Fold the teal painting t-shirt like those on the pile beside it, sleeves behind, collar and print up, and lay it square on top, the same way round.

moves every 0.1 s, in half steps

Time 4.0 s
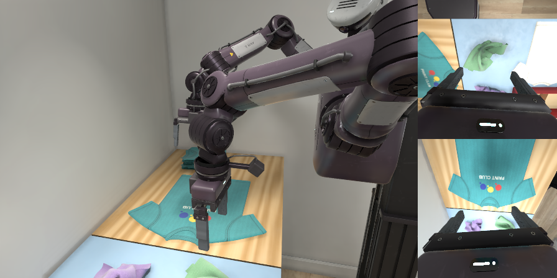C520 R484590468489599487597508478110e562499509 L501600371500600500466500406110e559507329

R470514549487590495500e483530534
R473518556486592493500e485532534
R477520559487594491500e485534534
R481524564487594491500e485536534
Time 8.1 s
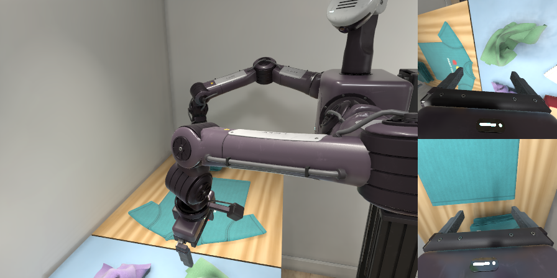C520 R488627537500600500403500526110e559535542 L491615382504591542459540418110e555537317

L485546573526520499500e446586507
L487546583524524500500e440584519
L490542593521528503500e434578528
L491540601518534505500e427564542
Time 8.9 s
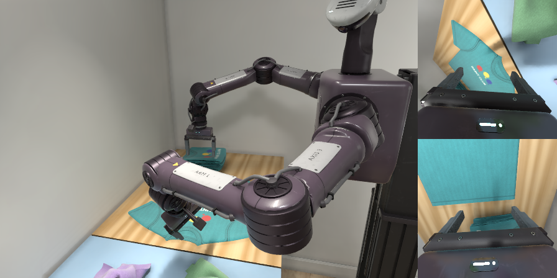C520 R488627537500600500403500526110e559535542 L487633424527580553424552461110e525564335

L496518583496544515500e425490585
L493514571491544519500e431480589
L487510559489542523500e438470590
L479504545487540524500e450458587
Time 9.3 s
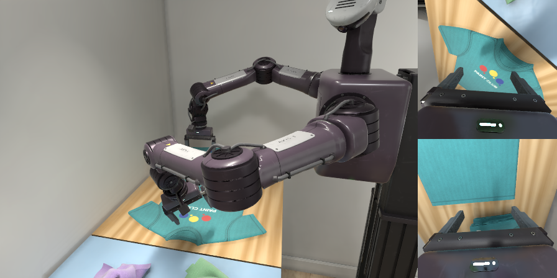C520 R488627537500600500403500526110e559535542 L484636439530588538408537487110e510559353

L473500532483538525500e458452585
L466494522481534526500e466452579
L461488516481530526500e477448574
L458484508481528526500e485446573
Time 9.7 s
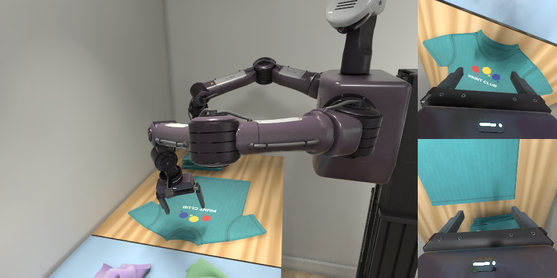C520 R488627537500600500403500526110e559535542 L476635444519596518402518508110e503548370

L455478503482524524500e491452566
L458474500483520521500e495458557
L461476496485518520500e499462551
L467478495488514517500e501470541
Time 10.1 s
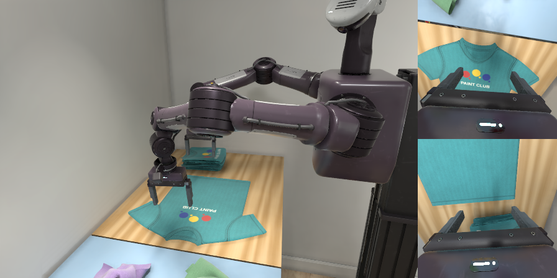C520 R488627537500600500403500526110e559535542 L466630444505600505403504522110e503537381

L474480496491510513500
L483484497493506508500
L492490497495502504500
hold
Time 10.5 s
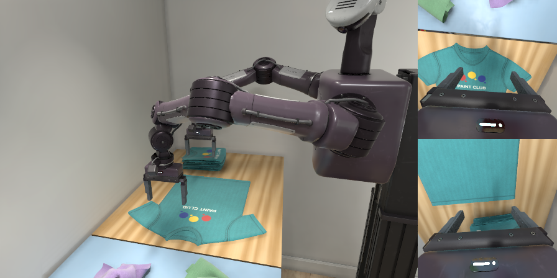C520 R488627537500600500403500526110e559535542 L462627444500600500403500526110e503534385

hold
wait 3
L505498497
hold
hold
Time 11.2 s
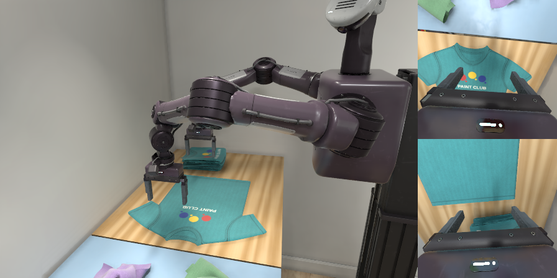C520 R488627537500600500403500526110e559535542 L463627443500600500403500526110e503534385

R502500499500500500460 L502500499500502500460
R498510501500500500460 L497510499500502500460
R492524502500500500460 L492524502500500500460
R487538501501500502460 L486536502
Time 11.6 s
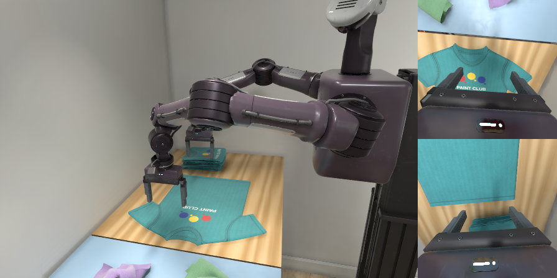C520 R487630538501600500403501526092e558537541 L462630444500600500404500526109e503535386

R484546503501500502464 L484546503
R485552505 L484554503501500502461
R484556503 L486558502
R488554503 L487554501
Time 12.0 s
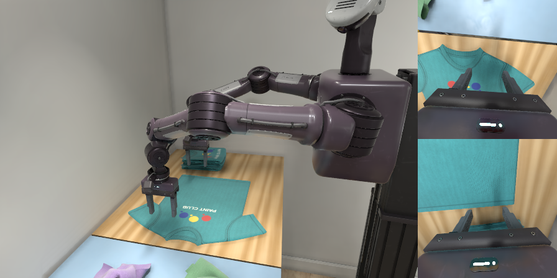C520 R483640539500600500403500526069e553545536 L458640444500600500403500526070e502543391

R494550501 L492548502e498528529
R498542501 L498542501
R500536500 L500538500
R503528501 L500530500
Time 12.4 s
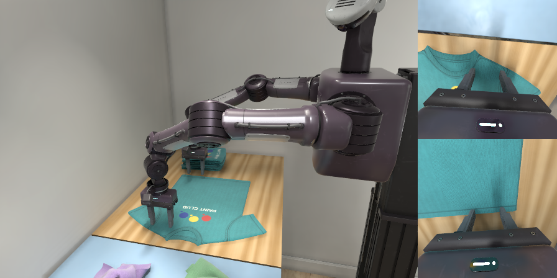C520 R481652539500600500403500526056e550552532 L456652445500600500403500526056e501548395

R504520498 L502520499
R504514498 L502512499
R504508498 L504508498
hold
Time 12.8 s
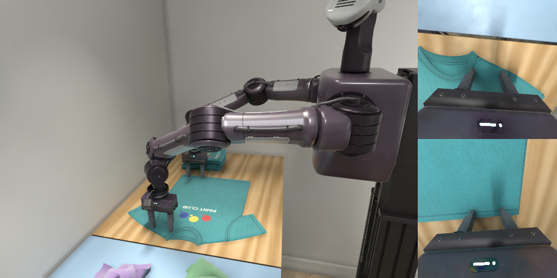C520 R480656539500600500403500526056e550555531 L456656445500600500403500526056e502551396

hold
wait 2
R506498499
R508498498
R508496498
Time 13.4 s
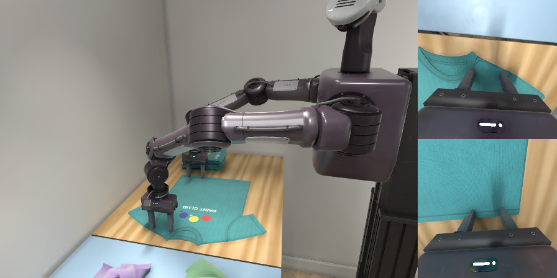C520 R481656539500600500403500526056e550554532 L456656445500600500403500526056e502551396

hold
hold
hold
R504502498 L504502498
R505504497 L504506498
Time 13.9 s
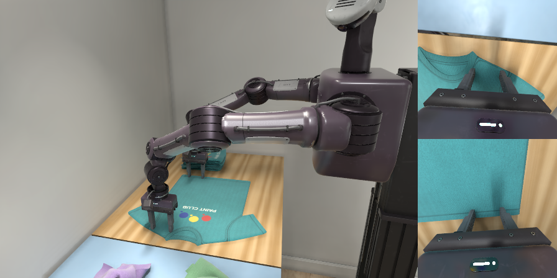C520 R481656539500600500403500526056e550554532 L456656445500600500403500526056e502551396

R505504497 L502506499
R504506500 L504506498
hold
hold
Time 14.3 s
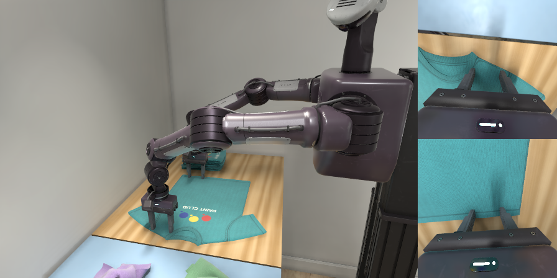C520 R481656539500600500403500526056e550555531 L456656445500600500403500526056e502551396

R504504498500500500494 L502506499500500500495
hold
L504506498500500500494
hold
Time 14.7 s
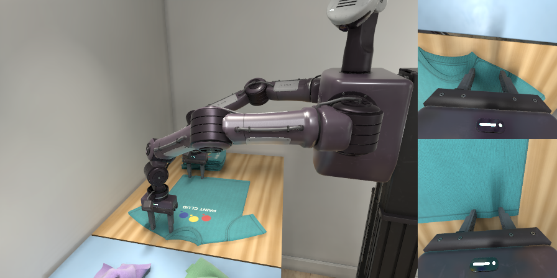C520 R481656539500600500403500526050e550555531 L456656445500600500403500526056e502552397

hold
hold
R504504498500500500495 L504506498500500500495
hold
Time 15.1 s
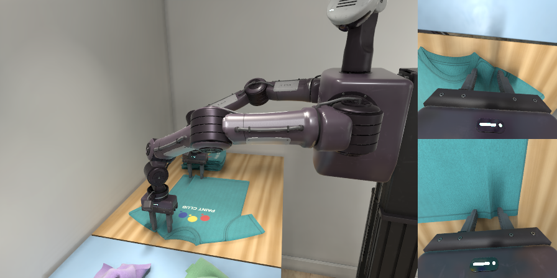C520 R481656539500600500403500526045e550555531 L456656445500600500403500526045e502552396

hold
R505504497500500500495 L504506498498500501495
hold
hold
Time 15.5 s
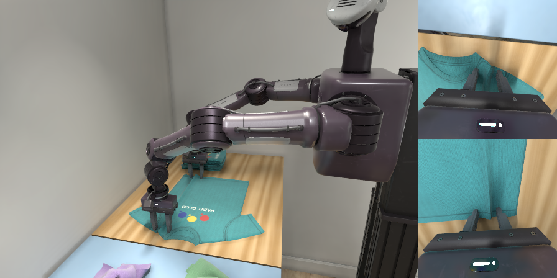C520 R481656539500600500403500526040e550555531 L456656445500600500403500526041e502552397

R504504500499500498495 L504506498500502500494
hold
R504504498500500500500 L502506499500500500500
hold
